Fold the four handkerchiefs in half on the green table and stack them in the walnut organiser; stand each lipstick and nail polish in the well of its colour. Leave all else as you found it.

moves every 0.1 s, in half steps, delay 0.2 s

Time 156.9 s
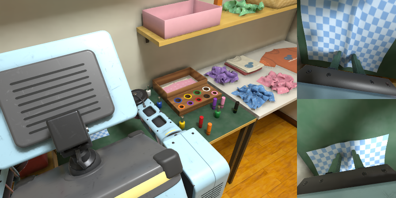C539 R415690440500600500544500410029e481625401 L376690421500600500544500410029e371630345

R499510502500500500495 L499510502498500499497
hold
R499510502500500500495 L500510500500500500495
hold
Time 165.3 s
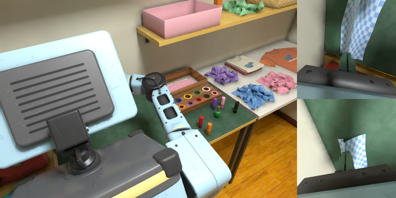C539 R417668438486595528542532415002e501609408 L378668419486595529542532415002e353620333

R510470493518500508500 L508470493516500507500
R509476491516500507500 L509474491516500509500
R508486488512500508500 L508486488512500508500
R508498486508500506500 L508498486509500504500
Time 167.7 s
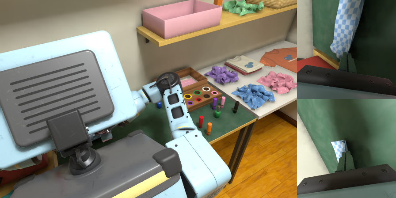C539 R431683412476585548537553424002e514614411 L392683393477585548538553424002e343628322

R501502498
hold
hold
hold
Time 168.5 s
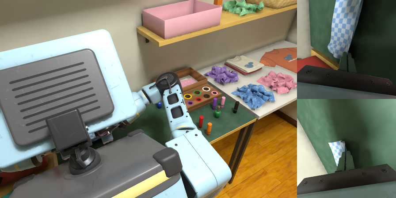C539 R431684412476585548537553424002e514613411 L392684393477585548538553424002e343629322

R490442522511500505500 L488442521511500505500
R489434524513500506500 L487432523512500508500
R489428524516500507500 L490428522514500508500
R490426522518502508500e504462491 L490426522518498508500e503460499
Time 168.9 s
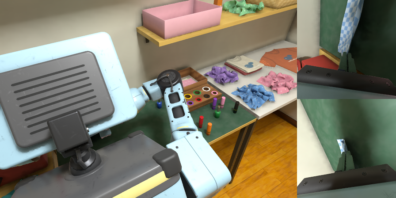C539 R429673416473580553536560428002e515608410 L390673397474581553535559428002e343623322

R491426520518502508500e504460491 L492426518520500509500e501462498
R491424516518500508500 L493424516518500508500
R492424512518500508500 L492424512517500510500
R496424509518500508500 L495424511517500510500
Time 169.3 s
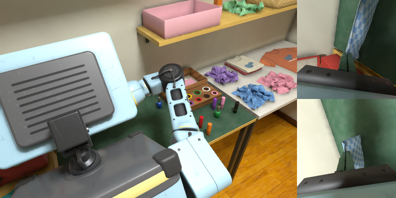C539 R427657421469571563531570436002e516600408 L388657401469571563531570436002e343616322

R497432507516500507500 L497432507516500507500
R498442504515500507500 L498442504515500507500
R498458504511500505500e506476492 L499458502509500504500
R499474502e507482494 L499474502505500502500
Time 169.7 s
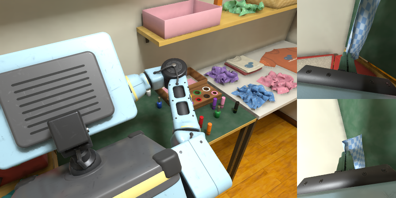C539 R426642423465561571527579446002e518595407 L387641404465561571527579445002e343610321

R500488500502500501500
hold
L500500500
hold
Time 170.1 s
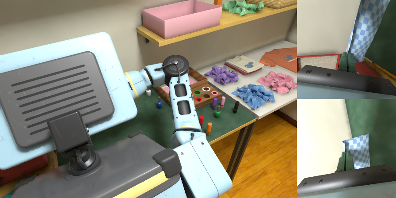C539 R426637423464558574526582449002e518592406 L387637404464558573525582448002e343609321

hold
hold
B500499500
B500497500
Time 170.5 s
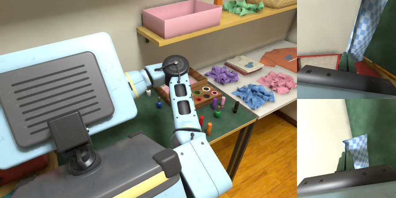C539 R426637423464557574526582449002e518592406 L387637404464558573525582448002e343609321

B500495500
B500493500
B500490500
B500488500
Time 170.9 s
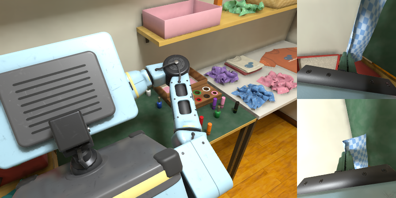C539 R427637424464558574526582449002e520592407 L388637405464558573525582448002e345609322

B499486500
B499484500
B500482499
B500481499
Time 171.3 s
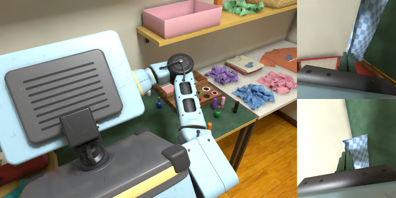C539 R432637426464558574526582449002e525592409 L393637407464558573525582448002e350609324

B500479500
B499477500
B499474500
B499473500
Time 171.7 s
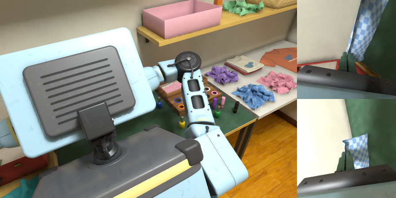C539 R440637430464558574526582448002e534592413 L401637411464558573525582448002e358609328

B500471500
B500470499
B499468499
R500500500 L500500500 B499467499
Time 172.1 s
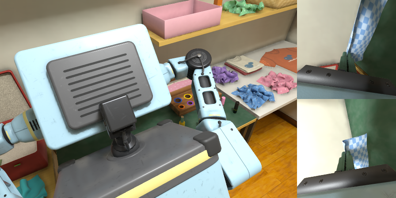C539 R450637434464558574526582449002e542592417 L411637415464558573525582448002e367609332

B499466500
B499465500
B499464500
B500462499
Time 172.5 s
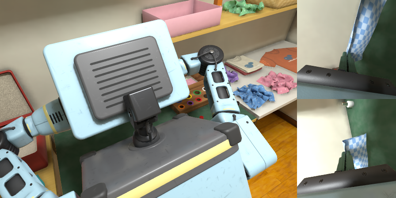C539 R464637442464558574525582448002e558592425 L425637423464558573525582448002e383609340

B500461499
B499461499
B499461500
B499460500
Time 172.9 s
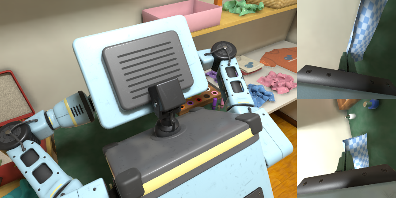C539 R480637449465558574525582448002e573592432 L440637430464558573525582448002e398609348

B499460500
B499459499
B499459499
B499459499
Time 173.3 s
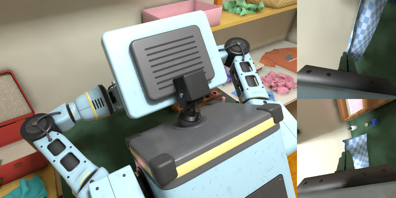C539 R495637457465558574525582448002e589592440 L456637438464558573525582448002e414609356

B499459500
B499459500
B499460499
B499461499
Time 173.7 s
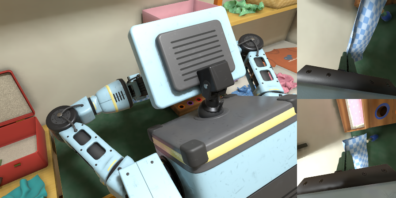C539 R512637464465558574525582448002e606592447 L472637445464558574525582448002e430609364

B500461500
B500462500
B499463499
B499464499
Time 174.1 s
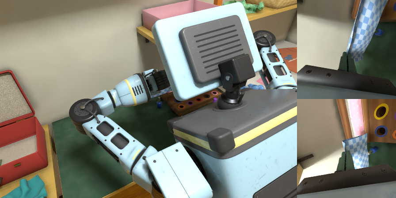C539 R527637472465557574525582448002e621592455 L488637453464558574525582448002e445609371

B499464500
B499465500
B499467499
B500468499
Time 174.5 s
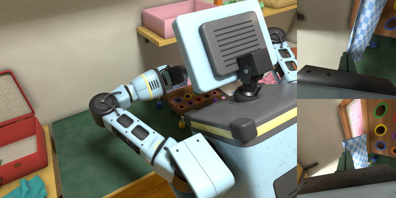C539 R542637479465558574525582448002e635592461 L502637460465558574525582448002e459609378

B500470500
B499471500
B499473500
B499475500
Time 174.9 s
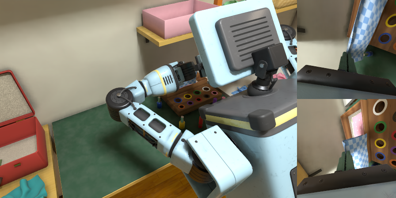C539 R554637485465558574525582448002e647592467 L515637466465558574525582448002e471609384

B500476500
B500478499
B500480499
B499482500
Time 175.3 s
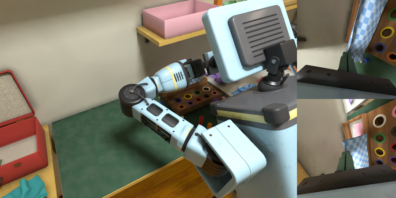C539 R564637489465557574525582448002e657592471 L525637471465558574525582448002e481609389

B499484500
B500486500
B500488500
B500490500
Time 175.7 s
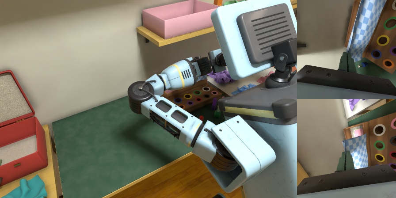C539 R570637492465558574525582448002e662592474 L531637474465558574525582448002e486609391

B500492500
B500495500
B500497500
hold
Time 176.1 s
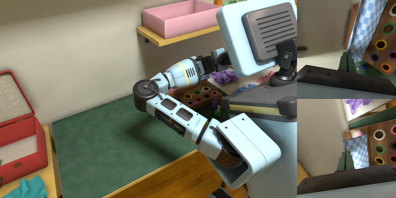C539 R575637494465558574525582448002e667592476 L535637476465558574525582448002e490609393

hold
hold
hold
hold
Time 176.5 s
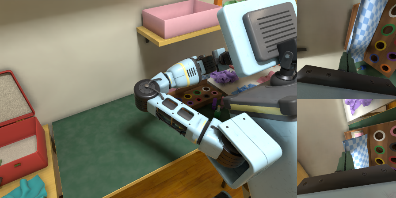C539 R575637494465558574525582448002e667592476 L536637476465558574525582448002e491609393

hold
hold
hold
hold
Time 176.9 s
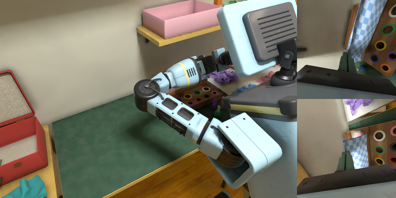C539 R575637494465558574525582448002e667592476 L536637476465558574525582448002e491609393

R496500505 L496500505
R492500514 L491500511
R482500525 L483500523
R475500535 L475500535
R468502547500498500500 L468502545500498500500
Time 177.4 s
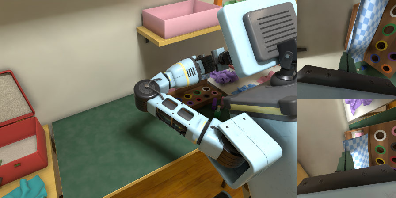C539 R574637496465558574525582448002e666593476 L534637478465558574525582448002e491609393

R463502556 L463502551
R463504558501498503500 L463504556
R463504558501498503500e475512502 L465506557502500501500e509504513
R467508558e473512501 L467508558e512504517
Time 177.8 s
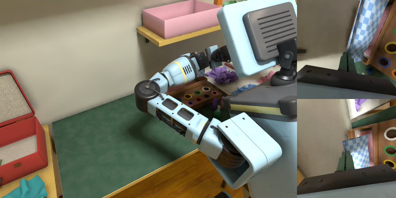C539 R566637507465558574525582448002e661596477 L527637488464558573525582448002e492611395

R470510557e473514501 L470510557e516508518
R472518556e475520502 L472518556e519512520
R472522556e471522502 L475522555
R474528552 L477528551
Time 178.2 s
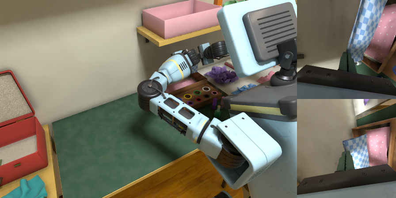C539 R559639519464557573525582448002e655599477 L520639500464557573525582448002e495613399

R478528547500500500500 L477530546500500500500
R478532543498500499500 L478532543498500499500
R479532541495500498500 L481532542495500498500
R483534532493500497500 L485536533494500495500
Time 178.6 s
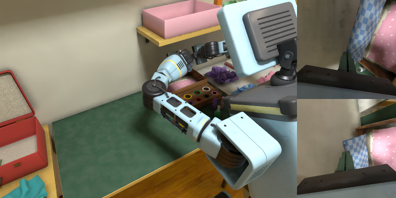C539 R554645530464558573526582448002e649605477 L515645511464558573525582448002e499617404

R490534522491500496500 L490536522492500494500
R496536509489500495500 L496536509489500495500
R501536498487500494500 L503534499487500494500
R504532491487500494500 L504530491487500494500
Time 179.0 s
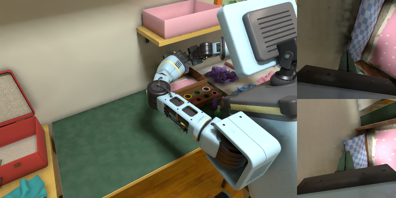C539 R551653536466564569528577443002e643610477 L512653517466563569528577443002e503620408

R506526487487500494500 L506526487487500494500
R509518480487500494500 L511518481487500494500
R514512474488500492500 L514514474488500492500
R517510468490500493500 L515512467489500495500
